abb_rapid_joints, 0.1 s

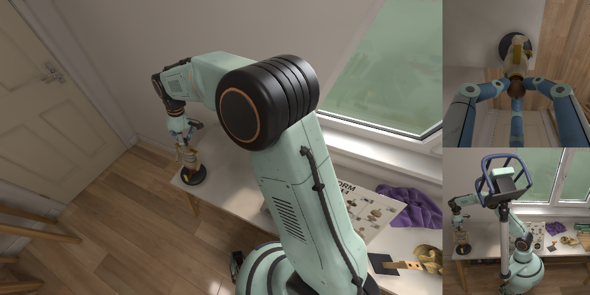R joints -33 33 78 -2 64 -88, 479 319 301, -1 2 -100, -53 85 2, 21, tips 0 -19 146, 16 9 145, -16 10 146. Torso joints 304. Base. Camera 45 203 790, 61 -6 -79, -10 -99 0
MoveAbsJ [-33.4,32.7,78.0,-2.3,64.2,-88.0], vmax, fine, tool0;
g_MoveTo 21.5;
Set_thumb [0.0,-18.6,145.6];
Set_index [16.4,9.3,145.4];
Set_middle [-15.6,10.3,145.5];
Set_torso [304.4];
Set_base [0.0,0.0,0.0];

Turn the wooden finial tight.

MoveAbsJ [-33.4,32.7,77.9,-2.3,64.5,-62.1], vmax, fine, tool0;
g_MoveTo 6.5;
Set_thumb [0.0,1.7,135.2];
Set_index [-7.9,-4.8,129.4];
Set_middle [8.3,-5.8,128.7];
Set_base [-0.3,0.0,0.0];
